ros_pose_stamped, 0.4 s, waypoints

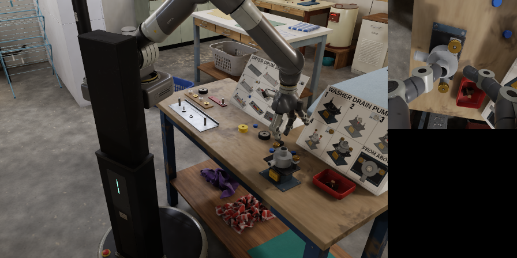R 205 -563 196, 0 -1 -100, 97 -23 0, 30, tips 0 -28 176, 30 117 164, 0 26 178, -30 121 161. Base. Camera -867 -898 866, 70 49 -51, 56 -83 -2
pose: {position: {x: 0.2046, y: -0.5626, z: 0.1961}, orientation: {x: 0.785, y: 0.619, z: -0.002, w: 0.004}}
gripper: {position: 0.0304}
thumb: {thumb_x: 0.0000, thumb_y: -0.0278, thumb_z: 0.1755}
index: {index_x: 0.0303, index_y: 0.1167, index_z: 0.1639}
middle: {middle_x: 0.0000, middle_y: 0.0259, middle_z: 0.1779}
ring: {ring_x: -0.0303, ring_y: 0.1206, ring_z: 0.1606}
base: {forward: 0.0000, left: 0.0000, turn_left: 0.000}

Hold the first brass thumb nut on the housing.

pose: {position: {x: 0.2133, y: -0.5427, z: 0.1839}, orientation: {x: 0.728, y: 0.686, z: -0.001, w: -0.002}}
gripper: {position: 0.0308}
thumb: {thumb_x: 0.0000, thumb_y: -0.0279, thumb_z: 0.1756}
index: {index_x: 0.0303, index_y: 0.1251, index_z: 0.1572}
middle: {middle_x: 0.0000, middle_y: 0.0259, middle_z: 0.1780}
ring: {ring_x: -0.0303, ring_y: 0.1244, ring_z: 0.1572}
